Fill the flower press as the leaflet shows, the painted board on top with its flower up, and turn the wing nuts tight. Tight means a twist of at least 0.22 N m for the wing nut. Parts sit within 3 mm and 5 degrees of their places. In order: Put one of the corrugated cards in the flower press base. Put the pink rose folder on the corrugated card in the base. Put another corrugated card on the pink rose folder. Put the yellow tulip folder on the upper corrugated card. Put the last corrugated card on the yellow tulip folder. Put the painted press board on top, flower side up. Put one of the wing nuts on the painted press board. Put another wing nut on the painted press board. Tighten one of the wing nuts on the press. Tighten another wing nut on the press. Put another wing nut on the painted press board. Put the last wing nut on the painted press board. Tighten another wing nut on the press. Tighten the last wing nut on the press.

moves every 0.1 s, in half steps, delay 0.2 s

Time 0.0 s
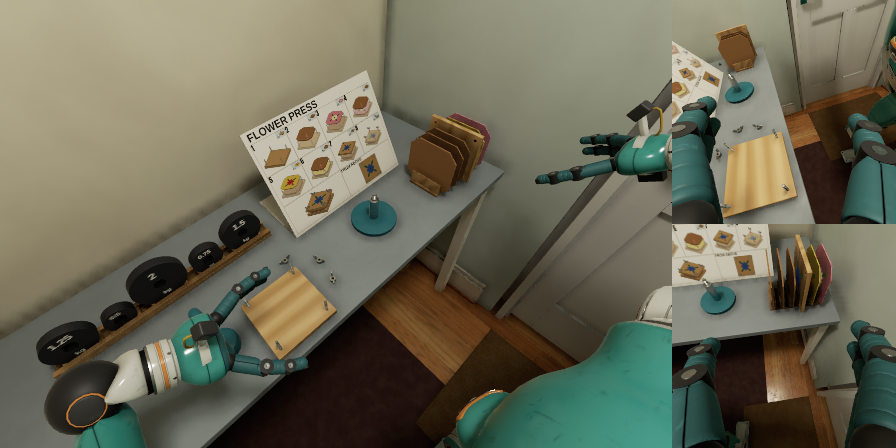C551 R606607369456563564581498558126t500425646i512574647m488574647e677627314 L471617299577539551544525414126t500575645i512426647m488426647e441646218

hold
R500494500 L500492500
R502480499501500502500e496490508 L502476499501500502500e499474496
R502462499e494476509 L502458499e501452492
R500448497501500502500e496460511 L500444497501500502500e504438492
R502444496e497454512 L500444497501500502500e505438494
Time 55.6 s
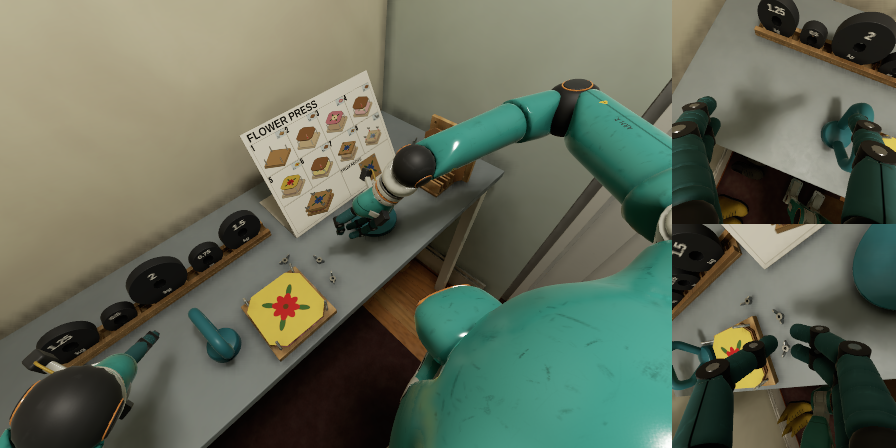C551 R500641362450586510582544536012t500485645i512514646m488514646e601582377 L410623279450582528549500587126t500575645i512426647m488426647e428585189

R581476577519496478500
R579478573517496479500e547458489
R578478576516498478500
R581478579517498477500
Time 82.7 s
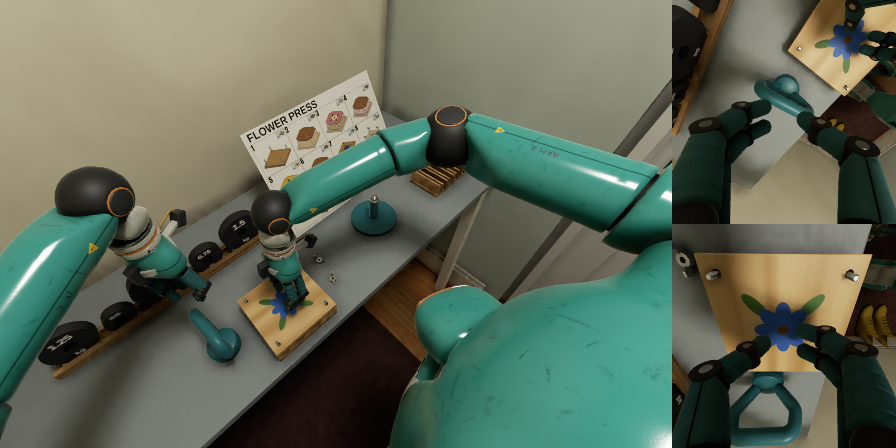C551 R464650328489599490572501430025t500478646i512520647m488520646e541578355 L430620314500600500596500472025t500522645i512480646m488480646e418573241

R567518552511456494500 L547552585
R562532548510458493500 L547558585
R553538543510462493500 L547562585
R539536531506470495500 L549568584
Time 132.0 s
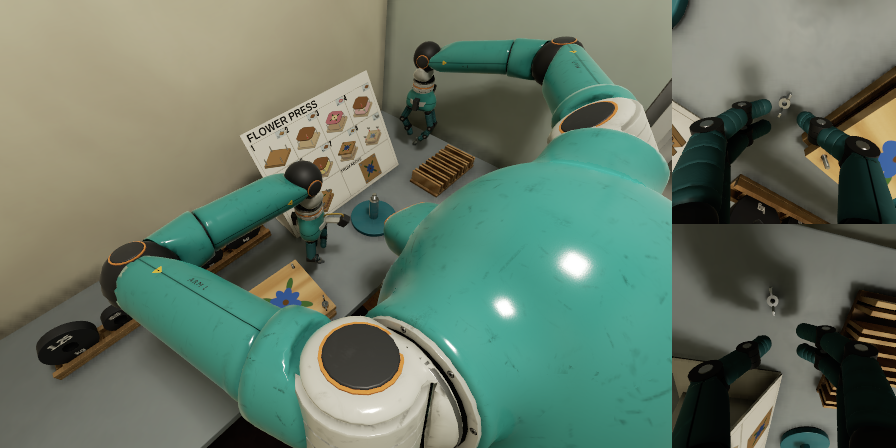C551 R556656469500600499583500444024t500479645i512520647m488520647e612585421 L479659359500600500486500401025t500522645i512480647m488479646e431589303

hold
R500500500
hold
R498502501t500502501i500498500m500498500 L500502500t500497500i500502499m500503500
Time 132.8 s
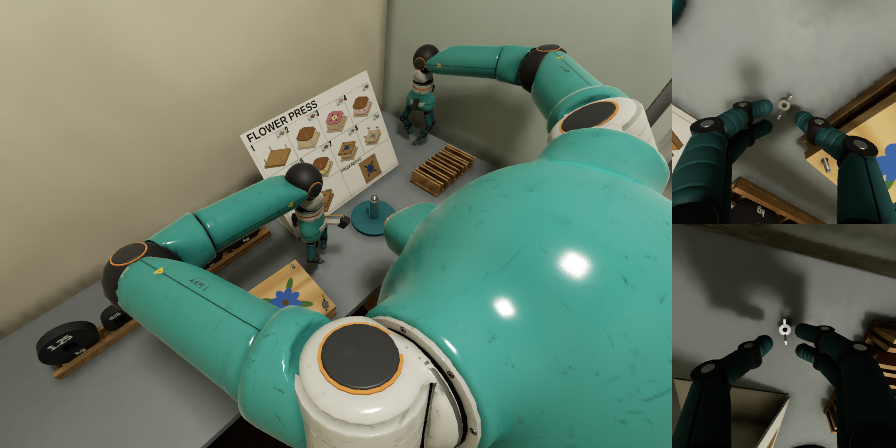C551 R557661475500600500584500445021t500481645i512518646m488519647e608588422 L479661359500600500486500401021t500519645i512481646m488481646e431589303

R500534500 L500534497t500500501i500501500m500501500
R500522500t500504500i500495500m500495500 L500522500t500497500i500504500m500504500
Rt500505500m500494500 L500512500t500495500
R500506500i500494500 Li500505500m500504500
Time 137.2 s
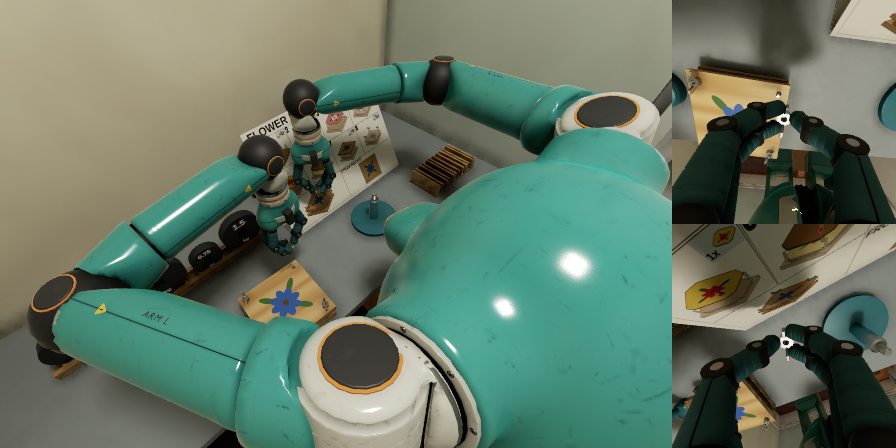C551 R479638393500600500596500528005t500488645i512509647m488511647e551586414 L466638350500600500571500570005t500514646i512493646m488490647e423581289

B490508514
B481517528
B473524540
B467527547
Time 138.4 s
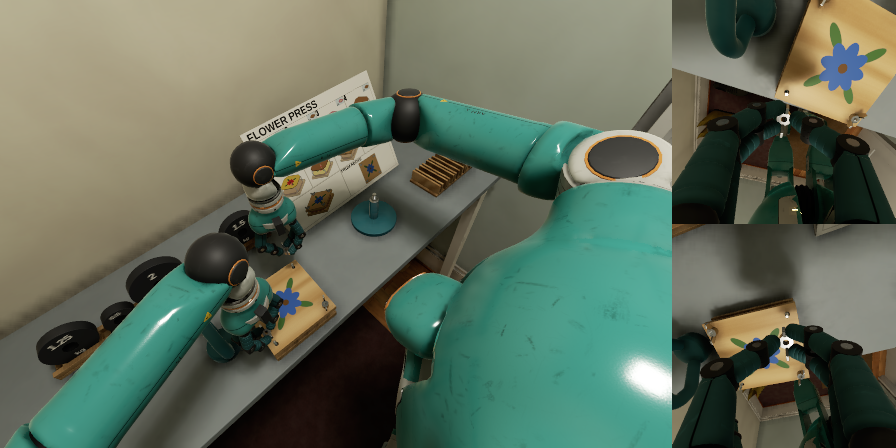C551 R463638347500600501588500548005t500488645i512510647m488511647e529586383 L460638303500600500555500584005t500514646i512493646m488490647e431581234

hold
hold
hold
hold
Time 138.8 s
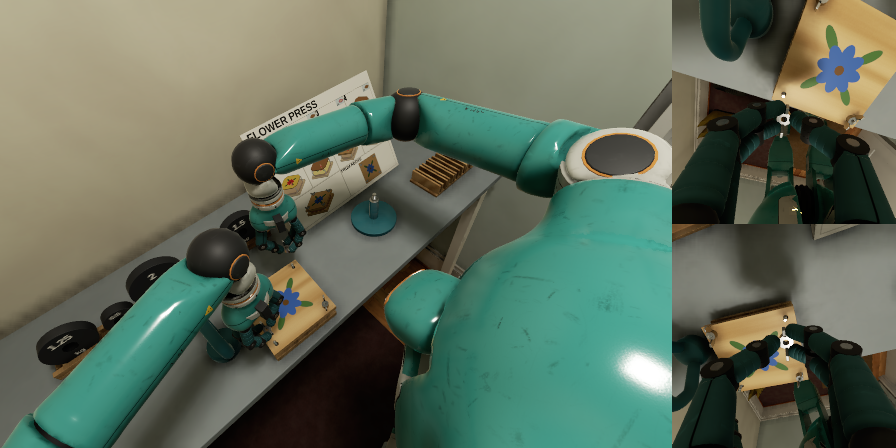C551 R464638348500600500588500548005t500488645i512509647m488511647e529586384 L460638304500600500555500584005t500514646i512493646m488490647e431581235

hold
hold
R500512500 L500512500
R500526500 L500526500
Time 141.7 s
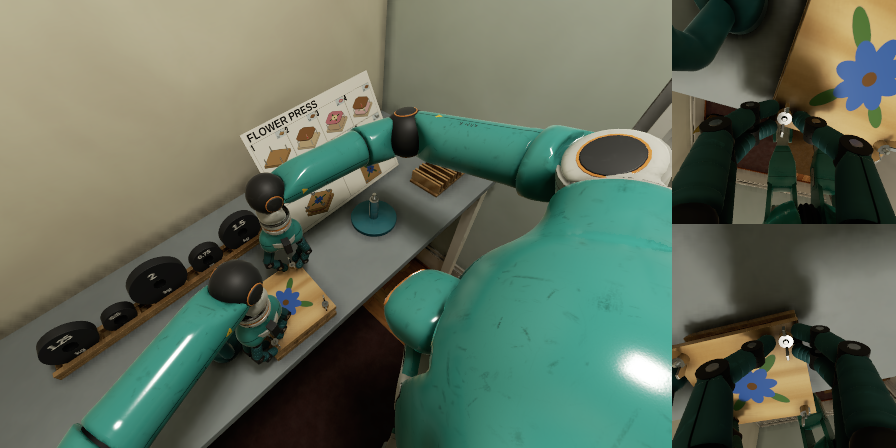C551 R463655348500600500588500548014t500483646i512515647m488515647e530595383 L460656303500600500559500581013t500517646i512487647m488486646e432591234

R502500513500586500500 L499500496500598500500t500499500
R503500510500606500500 L494500499500600500500m500499501
R504498502500594500500 L496498501498586501500
R502490499500516500500 L500490500500510500500
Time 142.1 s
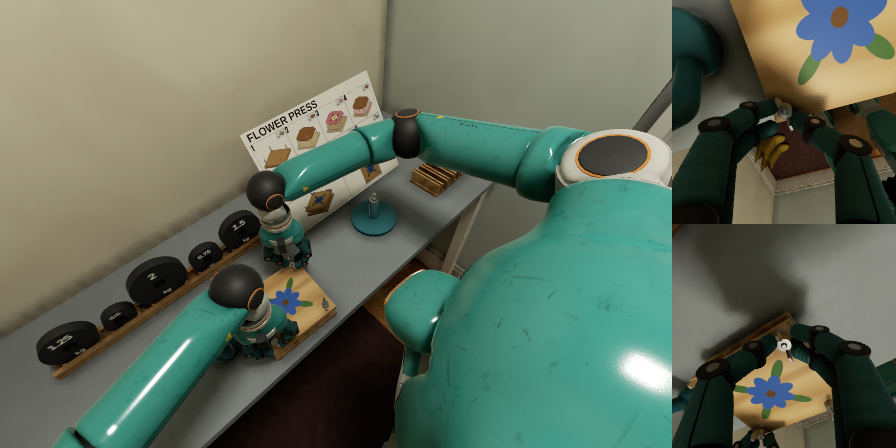C551 R464655350500600500600500507012t500485645i512514647m488514646e531596383 L460656302500600501597500523012t500516645i512486647m488487646e432588233

R496480501500430500500m500499500 L503480500500428500500
R493474500500390500500 L504476502500390500500e500494503
R494478499499382498500 L505478504500382500500
R496488498500380500500 L505486504500380500500
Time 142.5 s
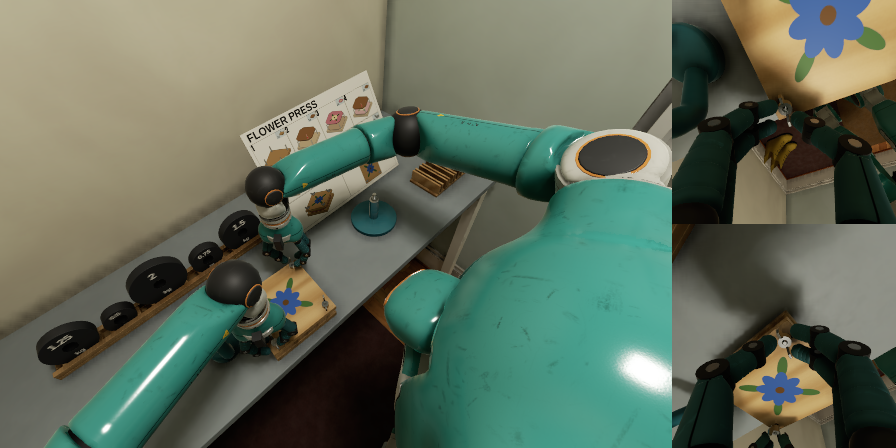C551 R463652350500600500599500514013t500484645i512514647m488514646e531595383 L460653302500600500594500533013t500515645i512486647m488485647e432587233

R496496495500380500500 L504496505500380500500
R496500495500380500500 L502500506502378499500
R496500495500380500500 L501500504501380502500
R499500496500382500500 L499500506501382502500
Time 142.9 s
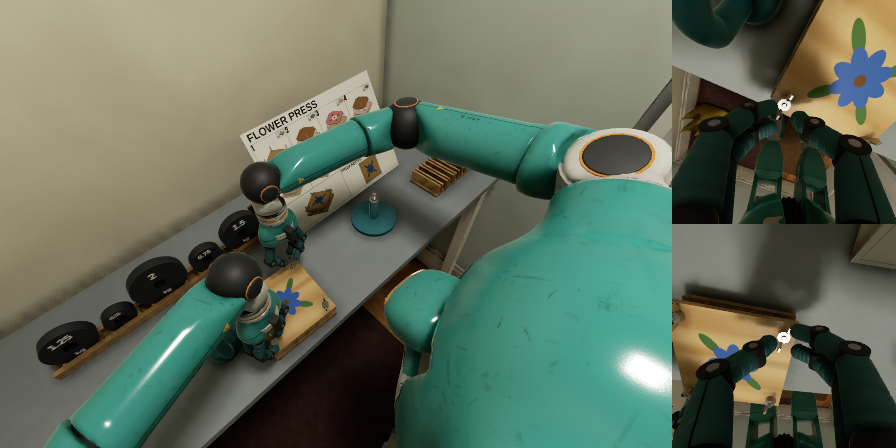C551 R463650349500600500552500586012t500485645i512514647m488514646e529591383 L461650303500600500533500594013t500515645i512486647m488485647e432588234

R501498494500382500500e497496500 L499500506500382500500
R502500493500380500500 L498500507500380500500e502510503
R502502493499380498500 L496502505500380500500
R504498495500380500500 L495500504500380500500
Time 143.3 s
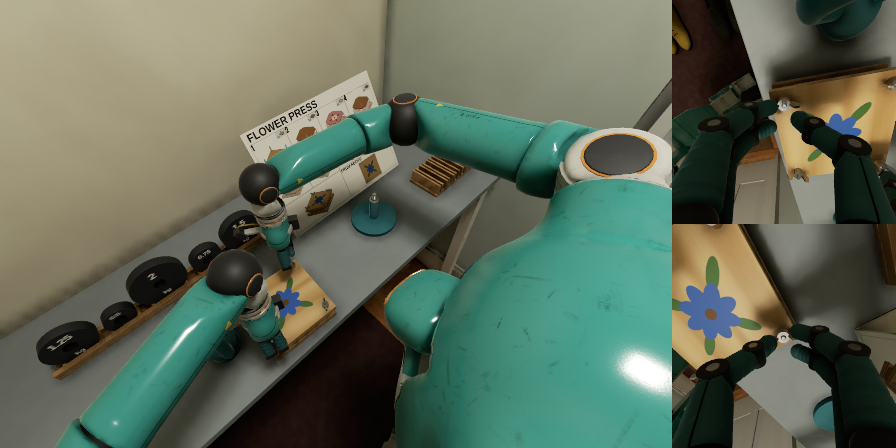C551 R463650348500600500466500594012t500485645i512514647m488514646e528588383 L461650304500600500448500585013t500515645i512486647m488485647e432592235

R505502496500382500500 L496504501500380500500
R506508498500380500500 L494508502501380502500
R506518498500390500500 L494516499501390502500
R503522500 L496522498
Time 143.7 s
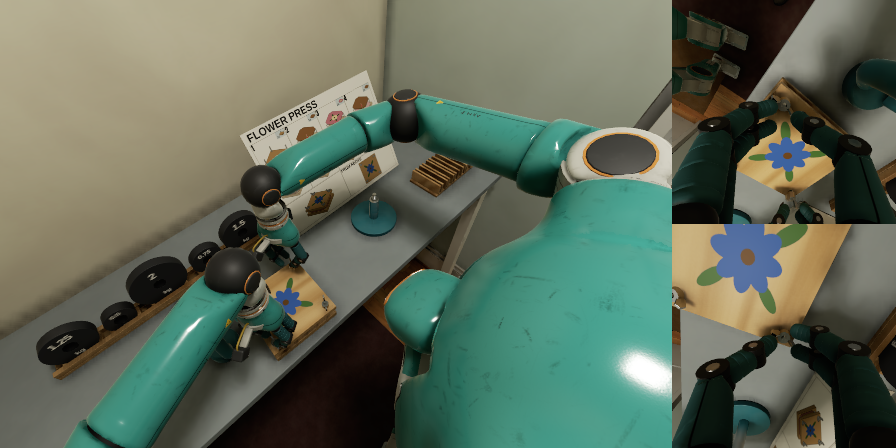C551 R463650347500600500406500533012t500485645i512514647m488514646e529587383 L460651305500600500401500513013t500515645i512486647m488485647e433595235

R500522500500502500500 L500522500500502500500
R497516500500558500500 L504516502500560500500
R496508501500598500500 L506508501500598500500
R495502504500614500500 L504502499500614500500
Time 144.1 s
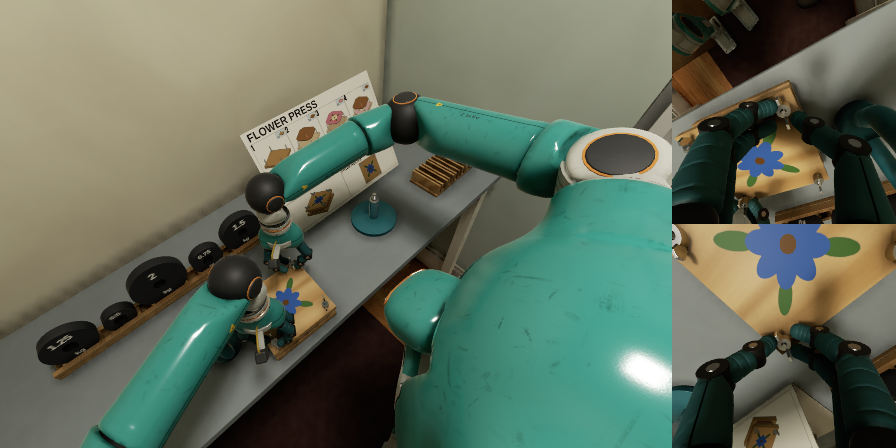C551 R464655347500600500400500506012t500485645i512514647m488514646e529588383 L459655305500600500401500486013t500515645i512486647m488485647e434599234

R495502504500614500500 L505500496499614498500
R495502504500616500500t500501500m500499500 L505500496499614498500
R496500505500616500500e502518499 L504500495500616500500e493476500
R498500507500616500500 L504500495500616500500
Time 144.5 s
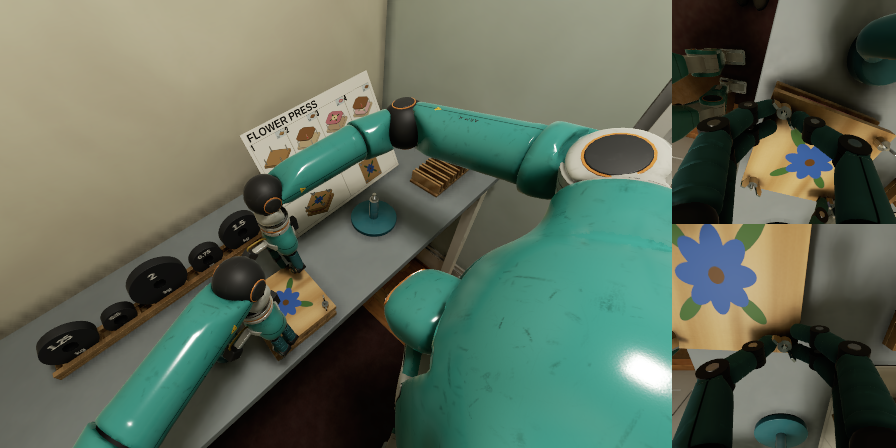C551 R463655347500600500438500578013t500484645i512514647m488515647e528590383 L461656305500600500423500564013t500516646i512485647m488485647e434596235

R499502506500616500500 L501500494500616500500t500499500i500502499
R500500507501616502500t500502500m500498500 L499500496500616500500
R502500506501616502500 L499500496500616500500t500498500
R504500505500616500500 L498500494500616500500
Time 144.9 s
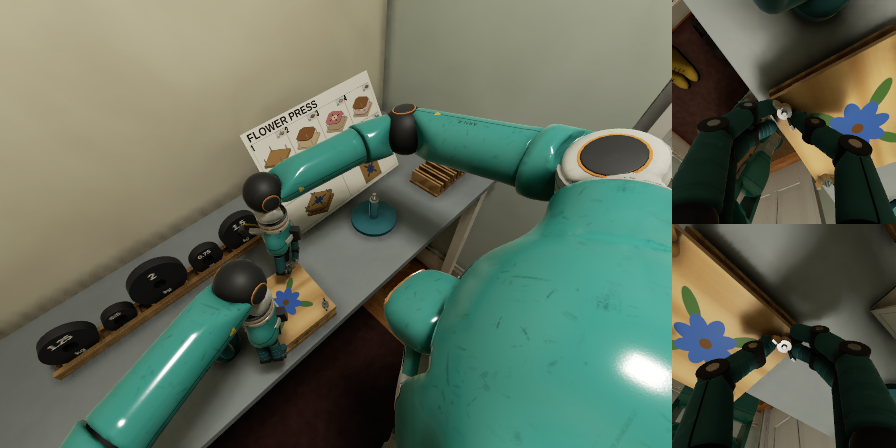C551 R462655349500600500519500598013t500484646i512514647m488515647e529593382 L461656304500600500499500600014t500516646i512485647m488485647e432591235

R504500505500616500500 L496500495500618500500
R505502504500614500500 L495500496498616501500t500498499i500503499
R506502501500616500500m500498499 L495500496498616501500
R506500501500616500500t500503499 L493500498500614500500
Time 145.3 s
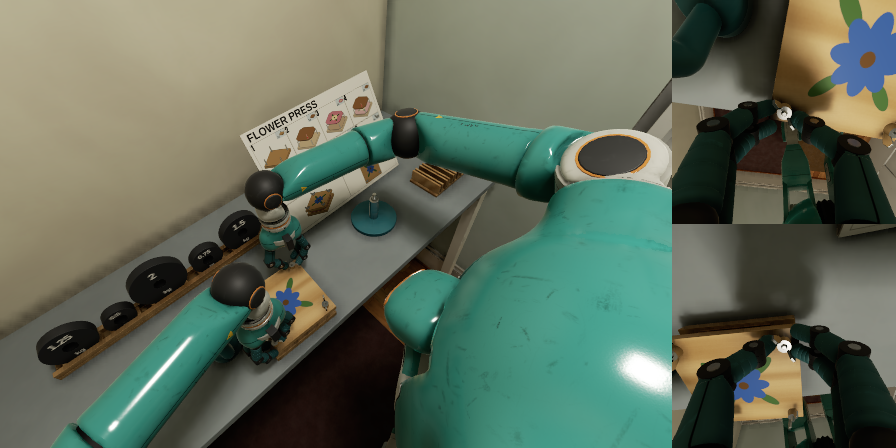C551 R463655350500600500587500549013t500484646i512514647m488515647e530596383 L461656303500600500575500566013t500516646i512485647m488485647e432588234

R506500501500608500500 L494500499500608500500
R503502500500568500500m500498499 L497500500500568500500
hold
R500500500500504500500 L499500498500504500500t500497499
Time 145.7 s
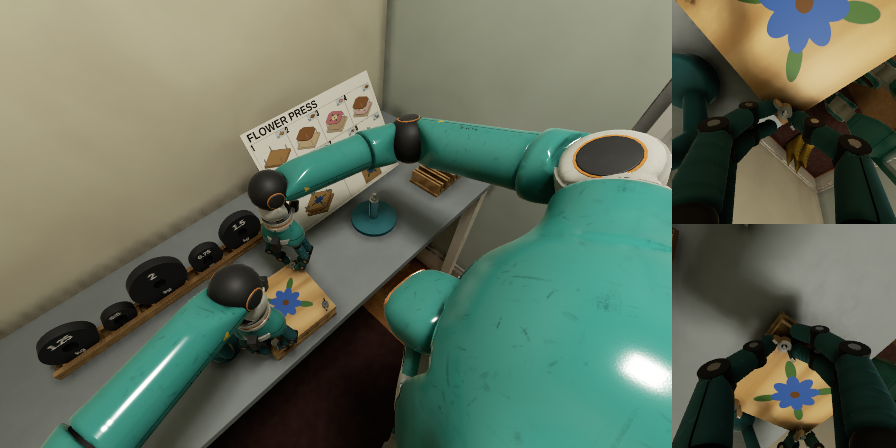C551 R464655350500600500596500472012t500485646i512514647m488514647e532599383 L460656302500600500600500492013t500516646i512486646m488485647e431585234

hold
Rt500502498 L500500500
Li500502500
R500498500500492500500m500497499 L500498500500492500500
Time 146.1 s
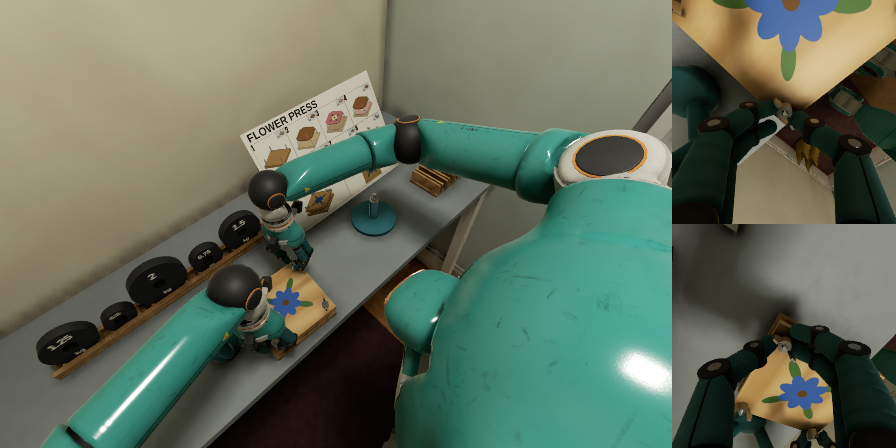C551 R464655350500600500595500468012t500485646i512514647m488514647e532600383 L459656302500600501599500487012t500515646i512486646m488485647e431585233

R498490501500456500500t500502499 L503488500500456500500e500492503
R496478501500416500500 L504480502500416500500e500490503
R496474501500396500500t500501500i500498500 L504476502500398500500i500500499
R496480498502394499500t500499501i500499500m500502501e493480500 L507478502500396500500t500501500i500499500
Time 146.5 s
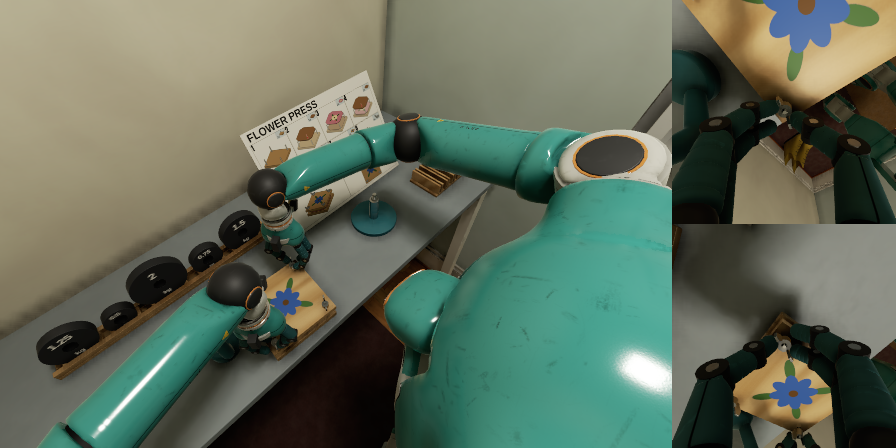C551 R464654350500600500599500490010t500486644i512514647m488513646e532599383 L460654302500600500599500510010t500514645i512487647m488485647e431585234

R495488496500392500500e493486498 L505488504500392500500
R495496496499392498500i500501500e494488499 L504496505500392500500t500502501i500498501
R496498498500392500500 L504500505502392499500
R498502494500392500500 L504502505502394499500i500499500
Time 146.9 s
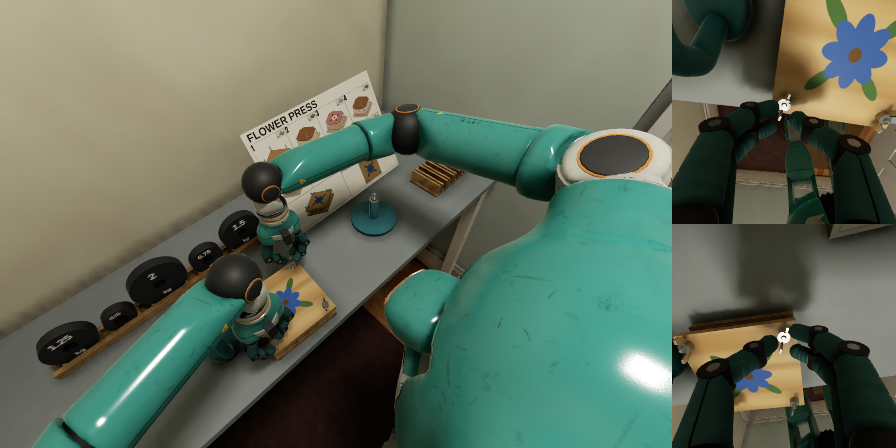C551 R463650349500600500577500564011t500485645i512513647m488513647e530594383 L461650303500600500563500578011t500514645i512487646m488485647e431584234

R498498494500392500500 L499498506500394500500
R499500496500392500500 L499500506500394500500
R501500494500392500500 L499500506500394500500
R502500496500394500500 L498500504500394500500e501506504
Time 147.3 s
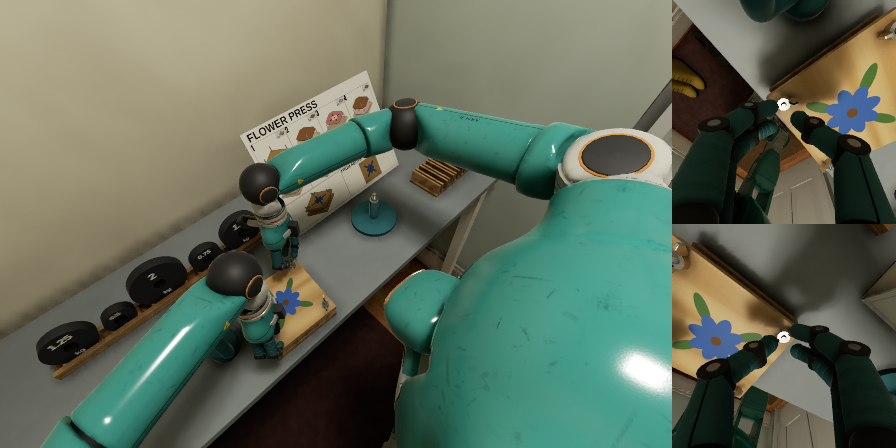C551 R463650348500600500507500600011t500485645i512514647m488514647e529591383 L461650304500600500489500599012t500515646i512486646m488485647e432587235

R502498496500392500500 L495500504500392500500
R502500496499392498500 L495500504500394500500
R505500496499392498500 L495500504500394500500
R505502496500392500500 L496502501500394500500
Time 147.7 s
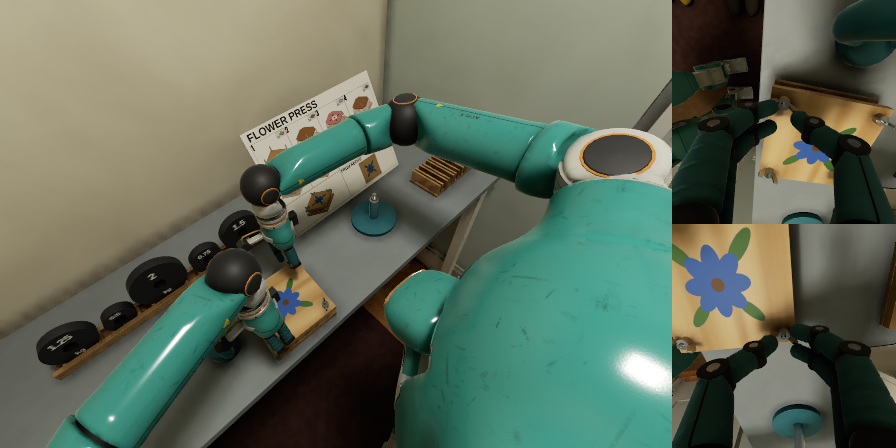C551 R463650348500600500433500575011t500485645i512514647m488514647e529589383 L460650305500600500421500562012t500515646i512486646m488485647e432589235

R504508499500394500500 L494510499500394500500
R504516499500402500500 L494518499500402500500
R503522500500448500500 L497522500500448500500
R500524500500506500500 L501522502498506501500
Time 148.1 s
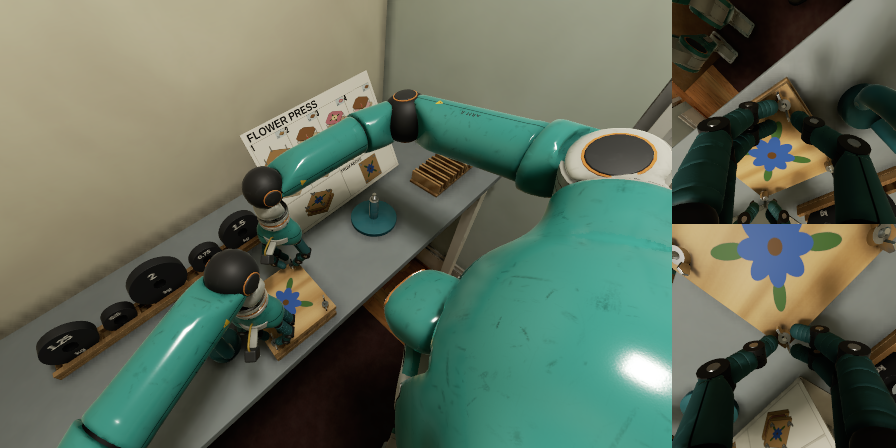C551 R464651347500600500400500505011t500485645i512514647m488514647e529587384 L459652305500600500401500488012t500515646i512486646m488485647e433593235

R497516500500560500500 L503516500498560501500
R496508501500596500500e500518493 L506506501500598500500
R496502501500614500500e501518494 L506502498500614500500
R495500504500616500500 L506500498500616500500
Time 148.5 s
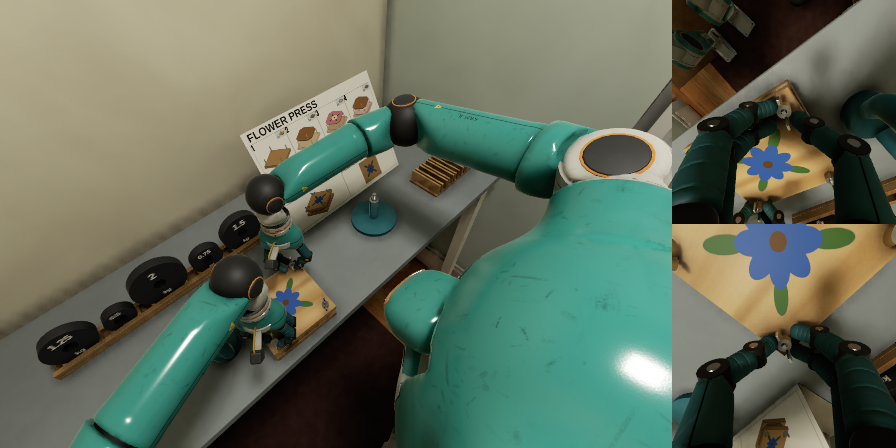C551 R464655347500600500402500520011t500485645i512514647m488514647e529589383 L460656305500600499400500503013t500515646i512486647m488485647e433595235

R495502504500616500500 L505502496500616500500
R496500505500616500500 L504500495500616500500t500499499
R498500504501616502500 L504500495499616498500i500502500e497478500
R499500506501616502500m500498499 L501500494499616498500
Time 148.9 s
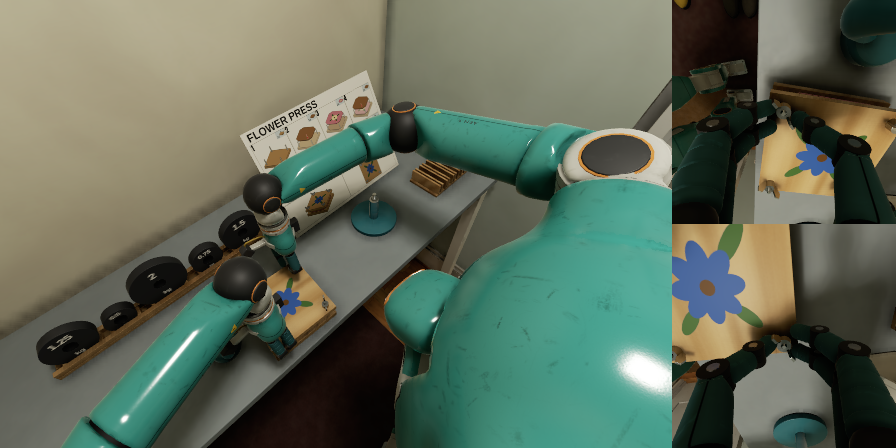C551 R463655348500600500451500587013t500485645i512514647m488515647e529592382 L461656305500600500437500578014t500516646i512485647m488485647e433592236

R499500506500616500500 L501500494500616500500t500498499
R500502507500618500500t500501500 L499500496500618500500
R502500506500618500500 L496500495500618500500i500502499
R504500505500618500500m500498499e507522500 L496500495500618500500i500503499
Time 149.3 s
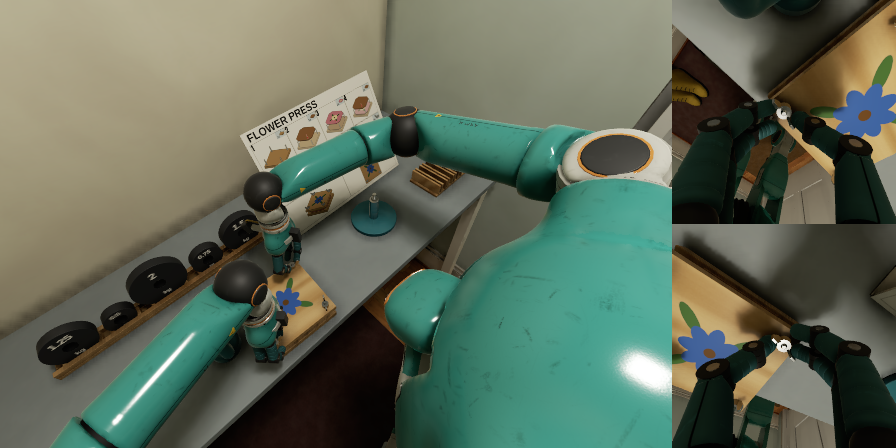C551 R463655349500600500534500594013t500484646i512514647m488515647e529595382 L461656303500600500518500598013t500516645i512485647m488485647e432588235

R505502504500616500500 L495500496500616500500
R505502504502616499500 L495500496500616500500t500498500
R505500504502616499500 L494500499500616500500
R506498501500600500500 L494498499498600501500
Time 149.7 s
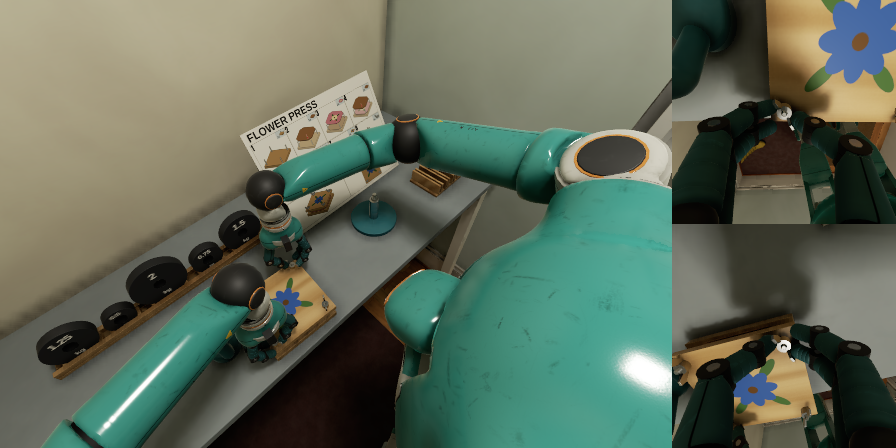C551 R464655350500600500594500535013t500484646i512514647m488514646e531599382 L460656302500600500587500550013t500516645i512486647m488485647e431585234

R501490502500520500500t500502499 L498490501500518500500e500484503
R496480501500432500500m500498500 L504480502500432500500
R494474499500388500500m500499500 L506474501500390500500
R495480496500380500500m500501501 L506478501500380500500t500501500i500499500
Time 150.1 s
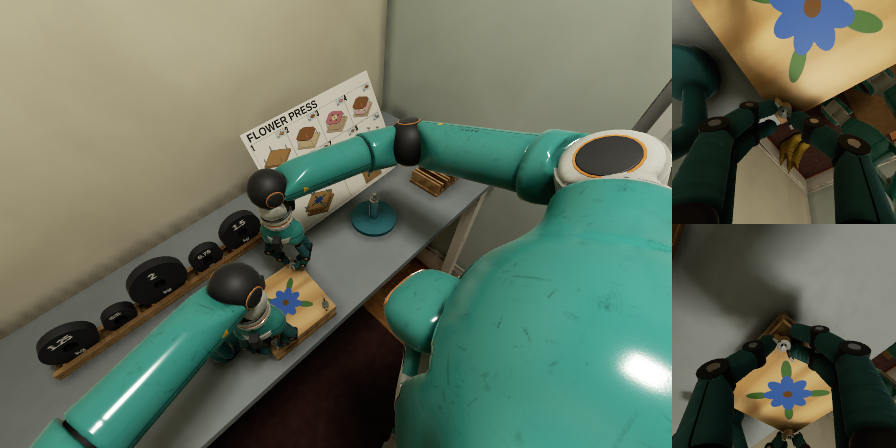C551 R464654350500600500600500497012t500485646i512514647m488513646e532600382 L460654302500600500599500514012t500515646i512487647m488485647e431583234

R495488496500380500500t500499500 L505488504500380500500t500501500
R496496495500382500500 L504496505500382500500
R496498495500380500500e494492499 L502500506502380499500
R498498494500380500500 L500500507500380500500e501506504
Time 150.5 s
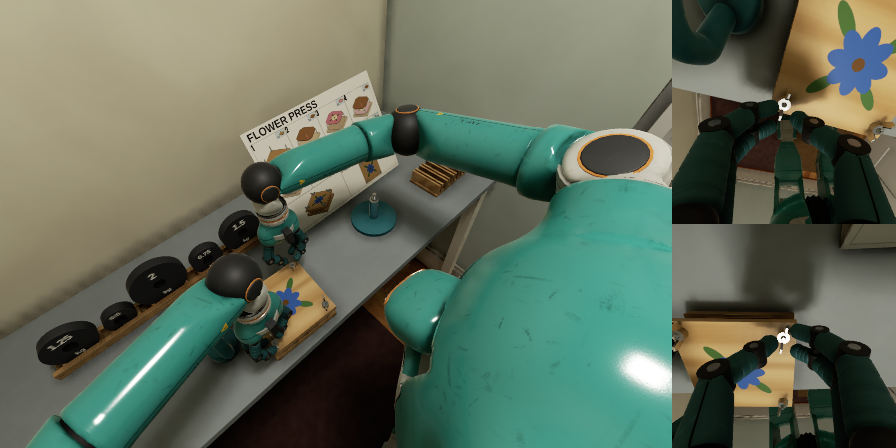C551 R463650349500600500565500576011t500485645i512514647m488514647e530594383 L461651303500600500552500585012t500515645i512487646m488485647e431583235

R500500493499382498500 L499500506500380500500
R501500494499382498500 L499500506501382502500
R501502494500380500500 L498502504500380500500
R502500493500380500500 L496500505500380500500
